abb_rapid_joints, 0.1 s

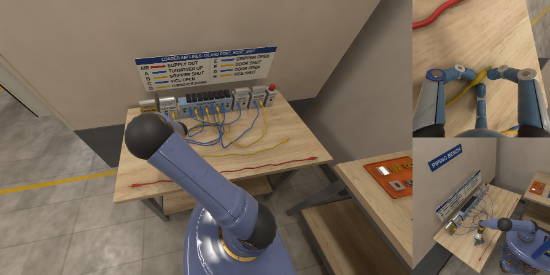R joints -55 47 -41 114 -90 -56 106, 451 297 9, 2 55 -84, 89 37 27, 24, tips 0 -20 133, 17 10 132, -17 10 133. Torso joints 542. Base. Head -12 52. Camera 13 135 710, 60 -13 -79, -21 -98 0
MoveAbsJ [-55.3,47.4,-40.8,114.4,-89.7,-56.1,106.1], vmax, fine, tool0;
g_MoveTo 23.7;
Set_thumb [0.0,-19.6,132.8];
Set_index [17.2,9.8,132.5];
Set_middle [-17.3,10.1,133.0];
Set_torso [542.3];
Set_base [0.0,0.0,0.0];
Set_head [-12.0,52.0];

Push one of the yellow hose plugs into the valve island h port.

MoveAbsJ [-55.5,47.8,-41.1,114.3,-89.5,-56.5,105.8], vmax, fine, tool0;
g_MoveTo 23.8;
Set_index [16.7,10.2,132.6];
Set_middle [-17.6,10.6,133.6];
Set_base [0.1,0.0,0.0];
